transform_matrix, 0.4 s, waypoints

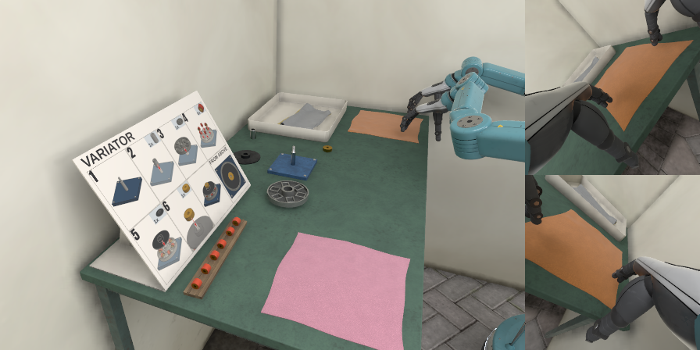R 745 -182 39, 6 2 -100, 96 28 6, 96, tips 15 -12 123, 21 104 125, 4 106 126. L 656 -7 39, 7 1 -100, -98 -21 -7, 96, tips 15 12 123, 21 -105 124, 4 -106 126. Base. Camera 79 1176 565, 67 -54 -50, -63 -78 0
right matrix: -0.279 0.958 0.062 0.745 0.960 0.279 0.018 -0.182 0.000 0.065 -0.998 0.039; gripper: 0.096; thumb: 0.015 -0.012 0.123; index: 0.021 0.104 0.125; middle: 0.004 0.106 0.126
left matrix: 0.209 -0.975 0.068 0.656 -0.978 -0.209 0.012 -0.007 0.002 -0.069 -0.998 0.039; gripper: 0.096; thumb: 0.015 0.012 0.123; index: 0.021 -0.105 0.124; middle: 0.004 -0.106 0.126
base: 0.000 0.000 0.000

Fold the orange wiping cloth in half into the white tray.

right matrix: -0.279 0.959 0.050 0.747 0.960 0.279 0.017 -0.183 0.003 0.053 -0.999 0.032; thumb: 0.016 -0.013 0.124; index: 0.021 0.106 0.125
left matrix: 0.202 -0.978 0.048 0.655 -0.979 -0.202 0.007 -0.008 0.003 -0.049 -0.999 0.032; middle: 0.004 -0.107 0.126
